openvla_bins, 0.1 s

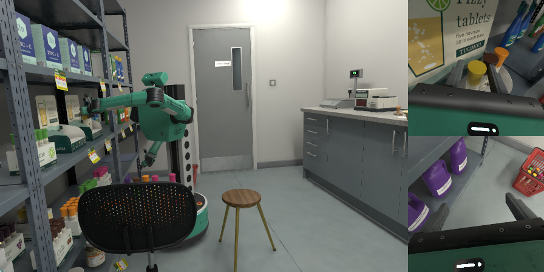R -522 271 2373, -31 45 84, 75 -42 51, 110. L -788 -141 1707, -70 19 69, 67 -15 73, 46. Base. Camera 1170, -5 -98 -17

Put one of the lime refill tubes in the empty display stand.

128 128 128 128 128 128 255 128 128 128 128 128 128 107 128 128 128
